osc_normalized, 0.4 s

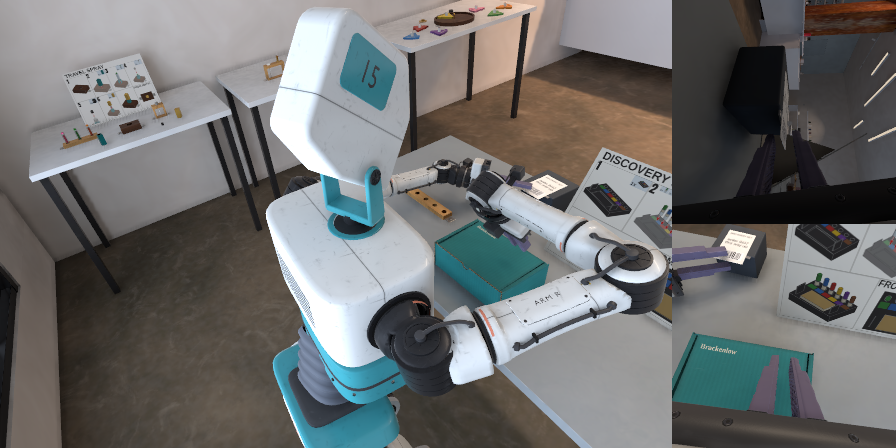R 488 2 140, 53 6 -85, 11 -99 0, 16. L 720 209 77, 61 -79 -11, 18 0 98, 26. Base. Camera -169 -557 875, 27 74 -61, 89 -43 -14

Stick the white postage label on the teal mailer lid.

[0.000, 0.000, 0.000, 0.000, 0.000, 0.000, 0.75, 0.000, 0.000, 0.000, 0.000, 0.000, 0.000, 1.00, 0.000, 0.000, 0.000]
